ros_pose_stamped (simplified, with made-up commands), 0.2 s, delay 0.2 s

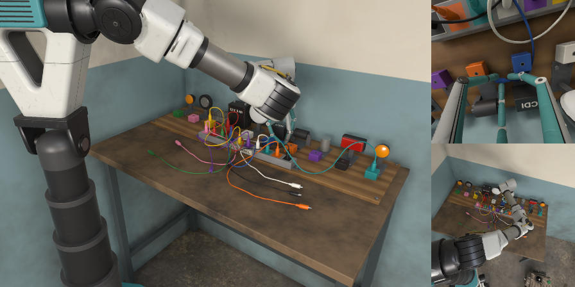R 521 -576 27, 9 -8 -99, 95 30 6, 20, tips 0 -18 200, 16 9 200, -13 3 199. Base. Camera -655 -488 608, 88 13 -46, 14 -99 -1
pose: {position: {x: 0.5206, y: -0.5759, z: 0.0270}, orientation: {x: 0.590, y: 0.805, z: -0.008, w: 0.059}}
gripper: {position: 0.0203}
thumb: {thumb_x: 0.0000, thumb_y: -0.0179, thumb_z: 0.2002}
index: {index_x: 0.0157, index_y: 0.0091, index_z: 0.2001}
middle: {middle_x: -0.0132, middle_y: 0.0032, middle_z: 0.1991}
base: {forward: 0.0000, left: 0.0000, turn_left: 0.000}

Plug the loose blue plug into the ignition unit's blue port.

pose: {position: {x: 0.5265, y: -0.5772, z: 0.0249}, orientation: {x: 0.507, y: 0.862, z: -0.001, w: 0.009}}
gripper: {position: 0.0245}
thumb: {thumb_x: 0.0000, thumb_y: -0.0172, thumb_z: 0.1996}
index: {index_x: 0.0152, index_y: 0.0088, index_z: 0.1994}
middle: {middle_x: -0.0188, middle_y: 0.0110, middle_z: 0.2005}
base: {forward: -0.0001, left: 0.0001, turn_left: 0.000}
